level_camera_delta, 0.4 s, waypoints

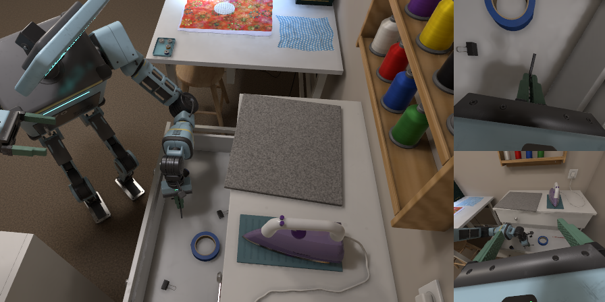R -470 715 554, 94 31 10, 15 -15 -98, 110. L -182 1248 617, 5 96 -29, -98 0 -18, 4. Camera 1333, 0 82 58, 100 0 0

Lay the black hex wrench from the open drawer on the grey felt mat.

R500500500 L540360517497496499496
